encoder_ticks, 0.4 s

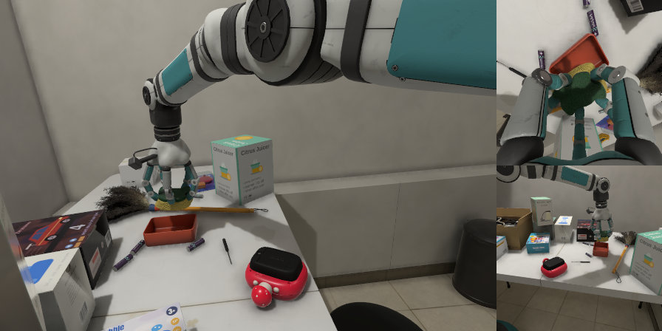R joints 36 71 33 0 68 34, 694 -467 869, 12 -9 -99, 33 -93 12, 56, tips 0 -33 147, 40 -13 148, 21 31 148, -22 31 148, -41 -14 148. Torso joints 631. Camera 319 89 1129, 27 -91 -30, -96 -27 -6
2462,2855,2420,2046,2820,2432,56,0,-33,147,40,-13,148,21,31,148,-22,31,148,-41,-14,148,631

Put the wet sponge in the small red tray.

2453,2907,2374,2044,2810,2436,42,0,-31,147,33,-10,146,19,27,146,-19,27,146,-34,-11,146,631
